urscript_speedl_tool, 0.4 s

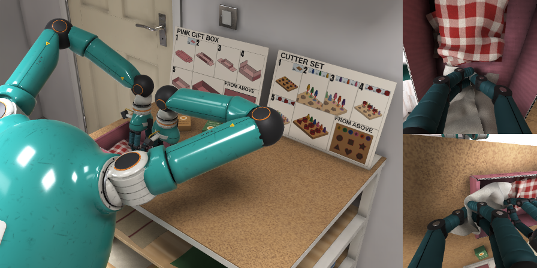R -110 799 1148, -9 97 21, -79 -20 58, 0, tips 0 -8 146, 12 4 147, -12 3 148. L -199 856 1262, -7 99 -9, 58 12 81, 0, tips 0 7 146, 12 0 146, -12 -4 147. Base. Camera 897, 0 53 85, 100 0 0

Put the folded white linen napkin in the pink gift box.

speedl(in_tool([0.000, 0.000, 0.000, 0.00, 0.00, 0.00]), a=5) # right
rq_move(255) # right
set_thumb([0.000, 0.000, 0.000]) # right
set_index([0.000, 0.000, 0.000]) # right
set_middle([0.000, 0.000, 0.000]) # right
speedl(in_tool([-0.005, 0.033, 0.000, -0.36, 0.00, -0.01]), a=5) # left
rq_move(255) # left
set_thumb([0.000, 0.000, 0.000]) # left
set_index([0.000, 0.000, 0.000]) # left
set_middle([0.000, 0.000, 0.000]) # left
set_base([0.000, 0.000, 0.000])
